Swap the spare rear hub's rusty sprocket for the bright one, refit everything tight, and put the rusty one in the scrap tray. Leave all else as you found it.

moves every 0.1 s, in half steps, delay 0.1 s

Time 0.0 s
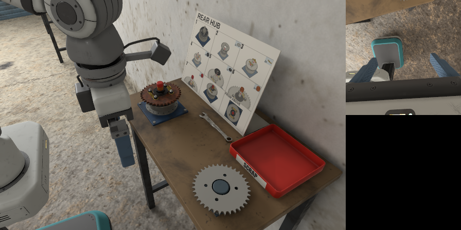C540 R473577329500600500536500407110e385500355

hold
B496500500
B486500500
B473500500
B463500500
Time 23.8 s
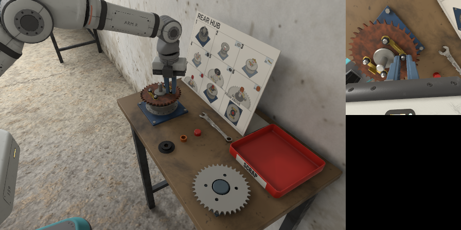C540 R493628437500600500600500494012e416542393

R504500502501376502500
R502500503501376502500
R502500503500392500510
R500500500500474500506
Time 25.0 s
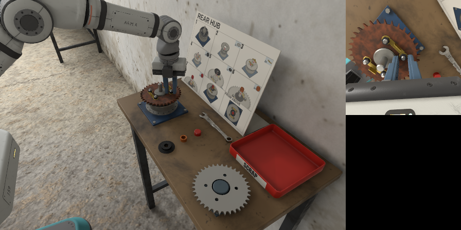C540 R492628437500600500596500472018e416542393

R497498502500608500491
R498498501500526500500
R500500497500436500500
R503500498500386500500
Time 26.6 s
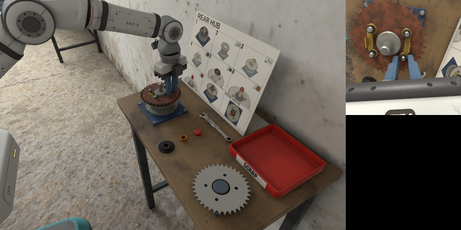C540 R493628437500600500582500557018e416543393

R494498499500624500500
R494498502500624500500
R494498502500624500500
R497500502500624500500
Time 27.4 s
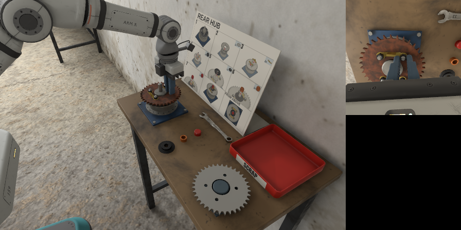C540 R492628437500600500562500421013e415541393

R503498498500376500500
R504498499500376500497
R504500499500376500497
R504500502500374500497
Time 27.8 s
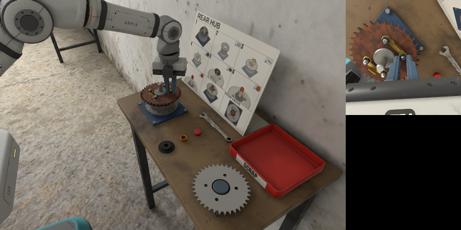C540 R493628437500600500600500494012e416542393

R504500502500374500497
R502500503500376500500
R502500503500392500506
R500500500500476500500
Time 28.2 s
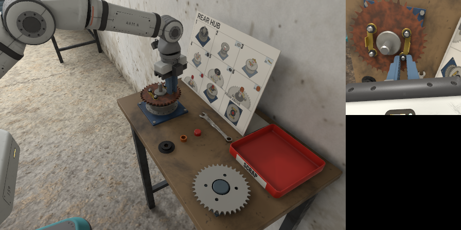C540 R494628437500600500567500574012e416543393

R498500497500566500500
R496500498500614500500
R496500498500624500500
R494498499500624500500
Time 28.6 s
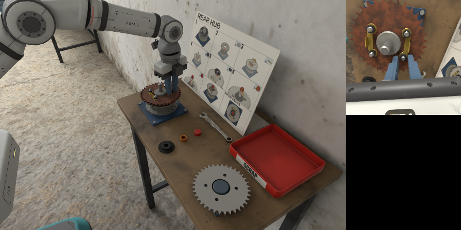C540 R493628437500600500588500548018e416543393

R494498499500624500500
R496498501500624500500
R496500501500624500500
R497500502500624500500
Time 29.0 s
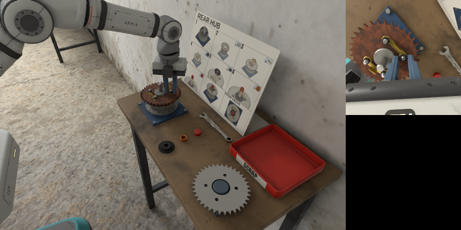C540 R493628437500600500596500472018e416542393

R495500504500616500500
R497500502500576500500
hold
hold
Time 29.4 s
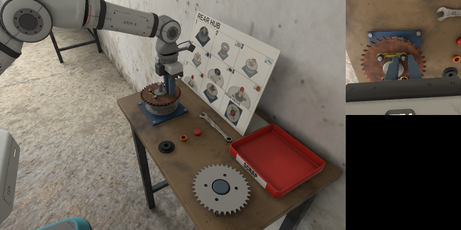C540 R492628438500600500548500413018e415541393

hold
R500498497500450500491
R502498496500402500500
R505498496500378500500
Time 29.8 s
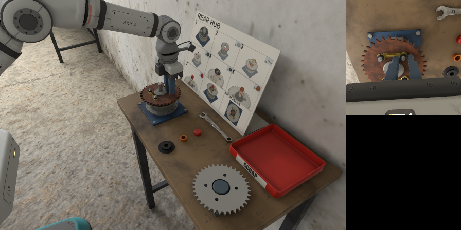C540 R492628437500600500567500426018e415541393

R506500498500376500500
R504500499500376500500
R506500501500376500500
R504500502500376500495
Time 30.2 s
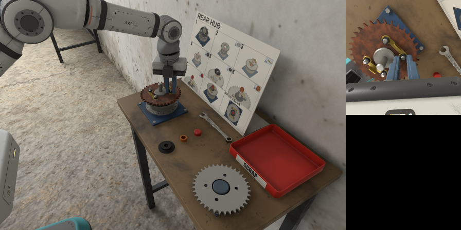C540 R493628437500600500600500494014e416542393

R504500502502376499500
R502500503502376499500
R502500503500392500510
R500500500500474500505
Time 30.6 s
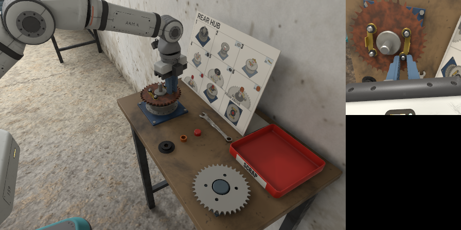C540 R494628437500600500567500574014e416543393

R497502500500564500500
R496502498500614500500
R496500498500624500500
R496498498500624500500
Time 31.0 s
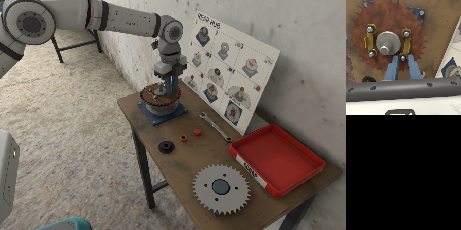C540 R494628437500600500582500557019e416543393

R494498499500624500500
R494498502500624500500
R496498501500626500500
R496500501500626500500
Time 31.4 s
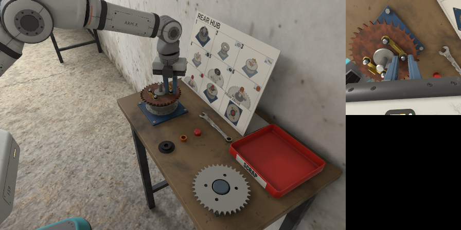C540 R493628437500600500596500472019e416542393

R497500502500608500491
R498500501500524500500
R502498499500434500500
R503500498500386500500
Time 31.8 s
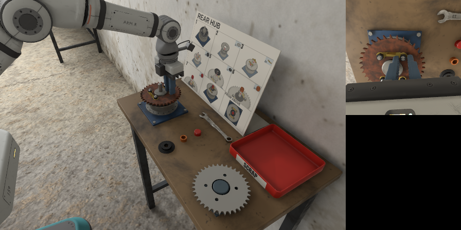C540 R492628437501600500561500421015e415541393

R503500498500376500500
R504500499500376500495
R504500499500376500500
R506500501500376500500
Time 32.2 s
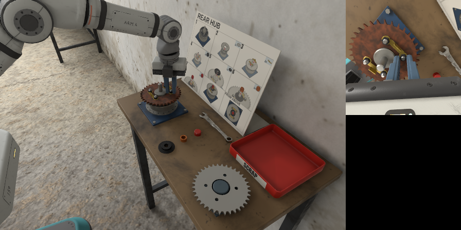C540 R493628437500600500600500505014e416542393

R504500502500376500500
R504500502500376500500
R502500503500392500510
R500500500500474500505
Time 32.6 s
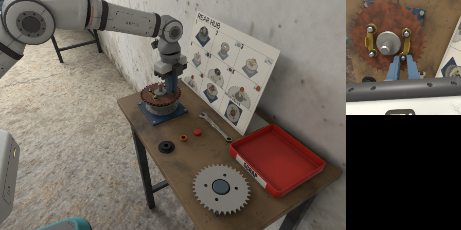C540 R494628437500600500560500580014e416543393

R499500498500564500500
R498500497500614500500
R495500496500624500500
R493500498500624500500
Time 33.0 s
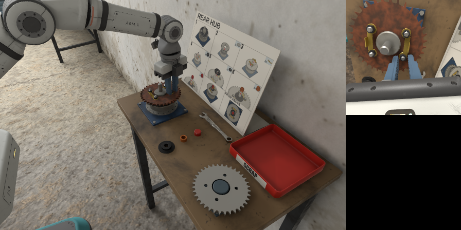C540 R494628437500600500588500548019e416542393

R494498499500624500500
R496500501498626501500
R496500501498626501500
R495500504500624500500
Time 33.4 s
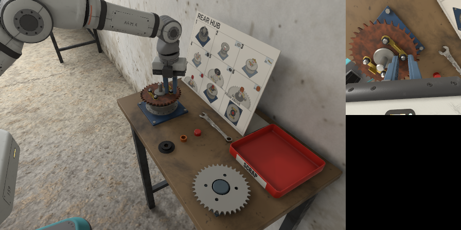C540 R493628437500600500596500472019e416542393

R496498505500608500491
R498498501500524500500
R502500496500434500500
R503500498500386500500
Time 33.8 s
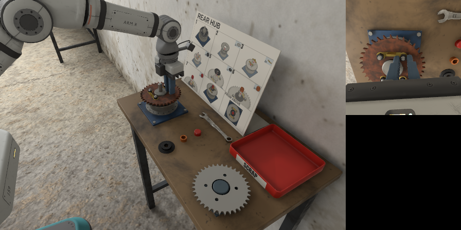C540 R492628437500600500561500421014e415542393

R503500498500376500500
R504500499500376500495
R504500499500376500500
R506500501500376500500
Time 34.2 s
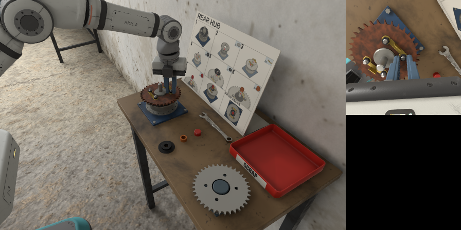C540 R493628437500600500600500494014e416542393

R504500502500376500500
R504500502500376500500
R502500503501392502510
R500500500500474500505
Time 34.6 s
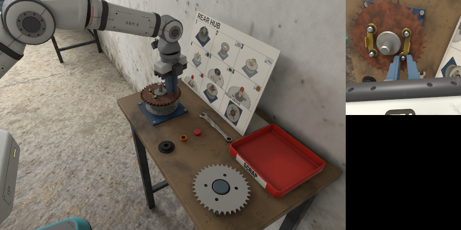C540 R494628437500600500559500580014e417543393

R499502498500566500500
R496500498500614500500
R495500496500624500500
R495498496500624500500
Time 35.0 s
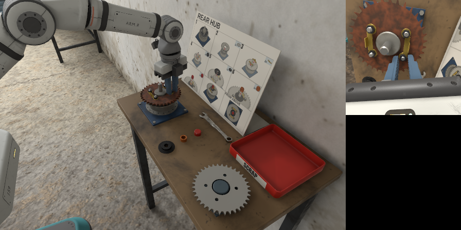C540 R493628437500600500588500547019e416543393

R494498499500624500500
R495500504499624498500
R497500502499624498500
R495500504500624500500
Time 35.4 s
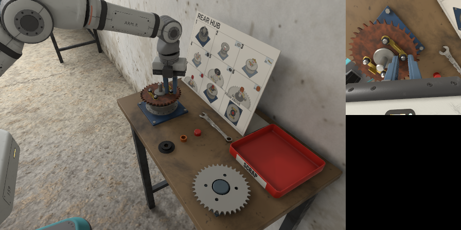C540 R492628437501600500592499461019e415542393

R497500502500608500491
R499498498500526500500
R500498497500436500500
R503498498501386502500
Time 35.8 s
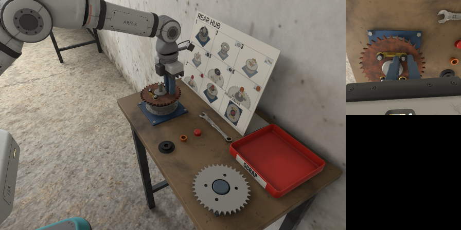C540 R492628437501600500567500426014e415541393

R503500498501376502500
R504500499500376500500
R504500499500376500497
R506500501500374500497
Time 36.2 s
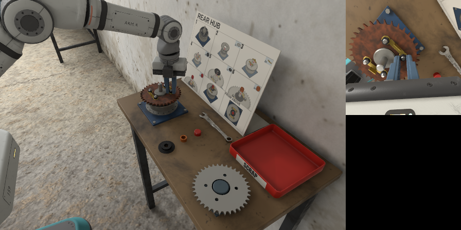C540 R493628437500600500600500505013e416542393

R504500502500374500497
R504500502502376499497
R502500503502392499506
R500500500500476500500
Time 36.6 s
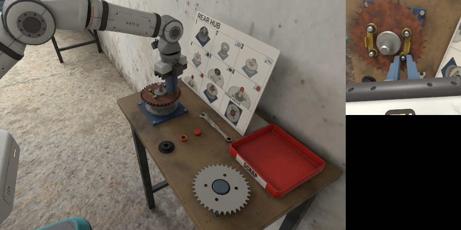C540 R494628437500600500559500581012e416543393

R499500498500566500500
R498498497500614500500
R495498496500624500500
R493498498500624500500
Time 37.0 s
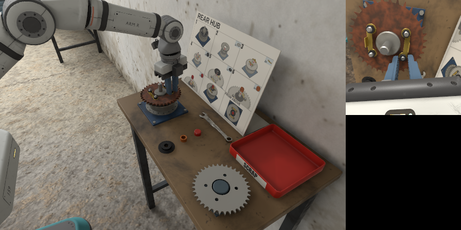C540 R494628437500600500582500557018e416543393

R494500499500624500500
R496498501500624500500
R497500502498624501500
R495500504498624501500
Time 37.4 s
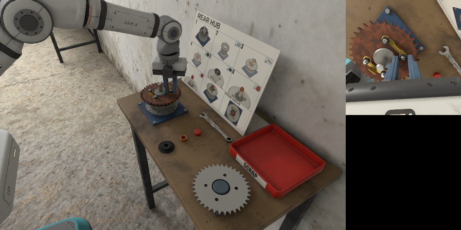C540 R493628437500600500592500461018e416542393

R495500504500616500500
R497498502500574500500
R500498500500530500500
hold
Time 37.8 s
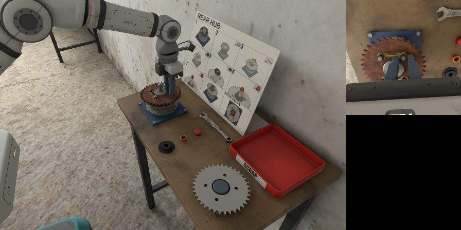C540 R492627438500600500549500413018e415542393

hold
R500500497500450500491
R502500496500400500500
R502500496500376500500
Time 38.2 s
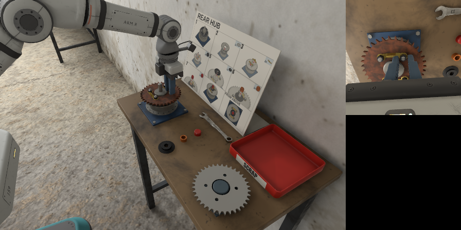C540 R492628437500600500558500419018e415542393

R503498498500376500500
R503498498500376500500
R504498499500376500500
R504498499500376500495
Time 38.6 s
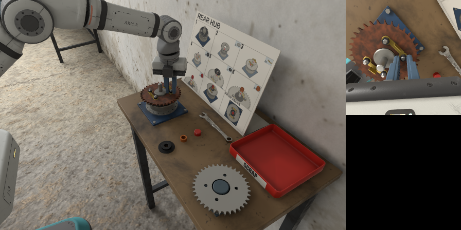C540 R493628437500600500600500494014e416542393

R504498502500376500500
R504500502500376500500
R504500502500392500510
R500500500500474500505
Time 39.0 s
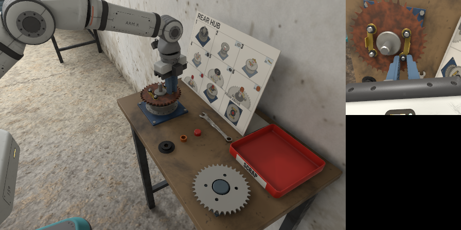C540 R494628437500600500567500574014e416543393

R499498498500566500500
R496498495500614500500
R495500496500624500500
R494500499500624500500
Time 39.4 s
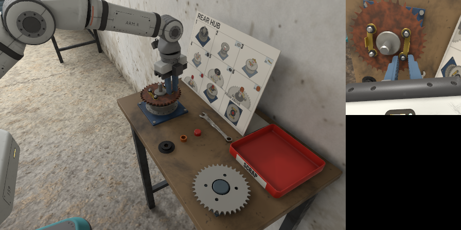C540 R493628437500600500588500548019e416542393

R496498501500624500500
R496498501500624500500
R496500501500624500500
R495500504500624500500
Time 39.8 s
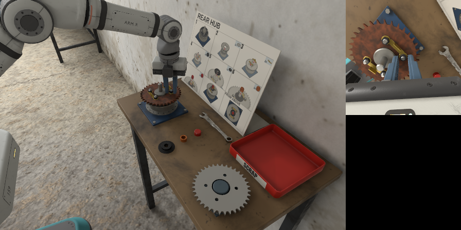C540 R493627437500600500592500461019e416542393

R495500504500608500491
R497500500500526500500
R500500497500434500500
R503500498500386500500
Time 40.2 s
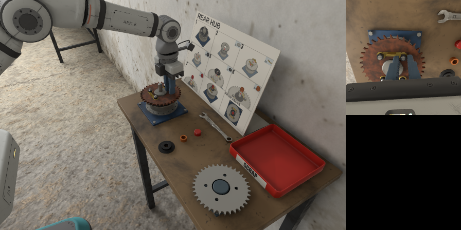C540 R492628437500600500561500421015e415541393

R503500498500376500500
R504500499500376500495
R504500499500376500500
R506500501500376500500
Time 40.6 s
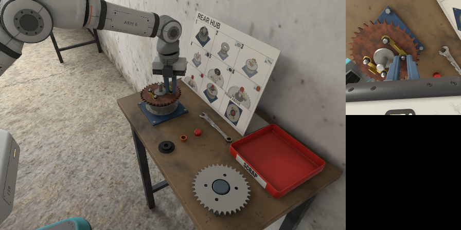C540 R493628437500600500600500505014e416542393

R504500502500376500500
R504500502500376500500
R502500503500392500510
R500500500500474500505
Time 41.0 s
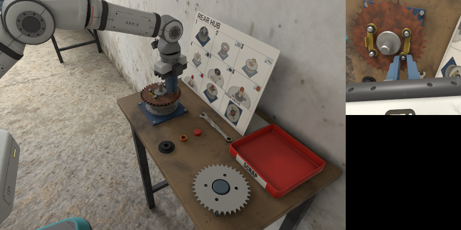C540 R494627437500600500567500574014e416543393

R498500497500564500500
R496498495500614500500
R496498498500624500500
R496498501500624500500
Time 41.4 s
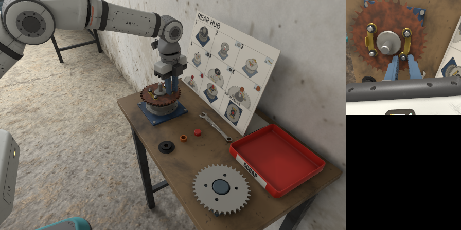C540 R493628437500600500588500548019e416542393

R496500501500624500500
R494498499500624500500
R496500501500624500500
R495500504498624501500
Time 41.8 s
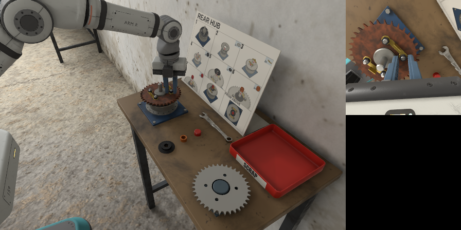C540 R493627437500600500592500462019e415541393

R495500504498608501491
R498500501500526500500
R502498496500436500500
R504498495500386500500
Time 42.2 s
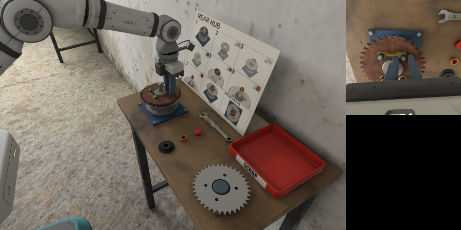C540 R492628437500600500567500426014e415542393

R503498498500376500500
R504498499500376500500
R504500499500376500496
R504500502501376502505
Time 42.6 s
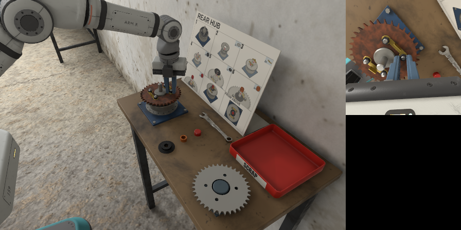C540 R493627437500600500600500494013e416542393

R504500502501376502500
R502500503502376499500
R502500503502392499510
R500500500500474500506
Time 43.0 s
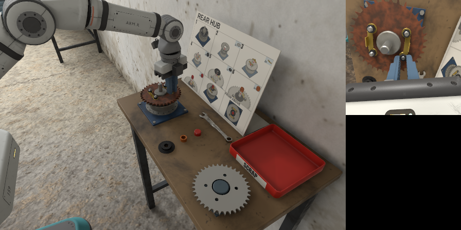C540 R494627437500600500567500574012e416543393

R498500497500564500500
R496500498500614500500
R496498498500624500500
R494498499500624500500
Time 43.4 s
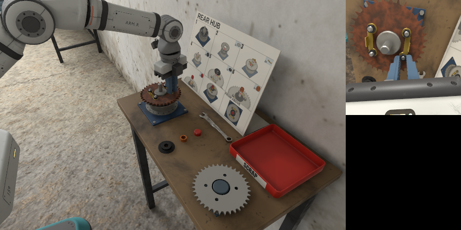C540 R494627437500600500582500557012e416543393

R494498499500624500500
R496500501500624500500
R496500501500624500500
R495500504498624501500
